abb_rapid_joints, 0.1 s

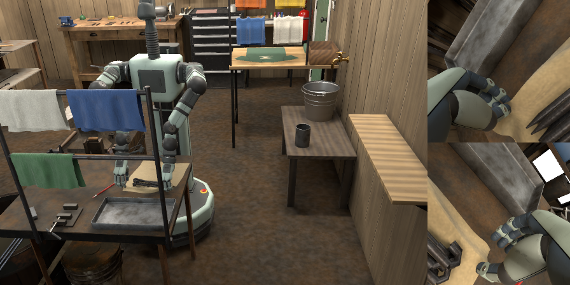R joints 94 -2 51 66 45 11 -18, 588 -9 759, -11 0 -99, 99 2 -11, 33, tips 12 17 105, 18 63 106, 3 63 105, -11 62 102. L joints 101 21 36 81 29 11 -26, 592 194 750, -11 1 -99, -99 -1 11, 0, tips 13 -40 101, 19 -48 105, 4 -48 104, -11 -45 102. Torso joints 692. Base. Camera 1905 718 1724, -86 -19 -47, -20 98 -4
T_ROB_R: MoveAbsJ [94.0,-1.9,51.0,66.5,45.3,10.9,-17.7], vmax, fine, tool0;
T_ROB_R: g_MoveTo 33.0;
T_ROB_R: Set_thumb [12.2,17.0,104.6];
T_ROB_R: Set_index [17.9,62.6,105.6];
T_ROB_R: Set_middle [3.4,62.5,105.2];
T_ROB_R: Set_ring [-10.7,62.5,102.1];
T_ROB_L: MoveAbsJ [100.9,21.3,36.5,81.1,28.7,11.0,-26.4], vmax, fine, tool0;
T_ROB_L: g_MoveTo 0.0;
T_ROB_L: Set_thumb [12.9,-39.6,101.5];
T_ROB_L: Set_index [19.2,-48.0,104.9];
T_ROB_L: Set_middle [3.9,-48.0,104.1];
T_ROB_L: Set_ring [-10.7,-44.6,102.2];
Set_torso [692.3];
Set_base [0.0,0.0,0.0];

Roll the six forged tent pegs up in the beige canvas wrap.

T_ROB_R: MoveAbsJ [94.0,-1.9,51.0,66.2,45.2,10.7,-17.8], vmax, fine, tool0;
T_ROB_R: g_MoveTo 33.7;
T_ROB_R: Set_thumb [12.3,16.4,104.7];
T_ROB_R: Set_index [17.8,62.6,106.0];
T_ROB_R: Set_middle [3.4,62.8,105.8];
T_ROB_R: Set_ring [-10.6,62.7,102.1];
T_ROB_L: MoveAbsJ [101.1,21.4,36.4,81.6,28.8,11.2,-26.4], vmax, fine, tool0;
T_ROB_L: Set_thumb [15.8,-55.5,93.1];
T_ROB_L: Set_index [17.2,-35.8,99.4];
T_ROB_L: Set_middle [3.3,-44.3,101.6];
T_ROB_L: Set_ring [-10.7,-44.5,102.2];
